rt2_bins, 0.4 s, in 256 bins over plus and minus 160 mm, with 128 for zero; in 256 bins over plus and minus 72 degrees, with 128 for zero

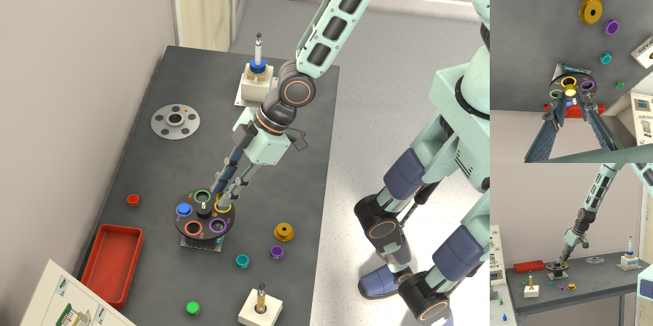R 597 -31 110, 51 4 -86, -7 100 0, 24. Camera 817 684 1105, -22 -60 -77, -94 34 1

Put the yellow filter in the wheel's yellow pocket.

0 128 128 120 128 128 128 219
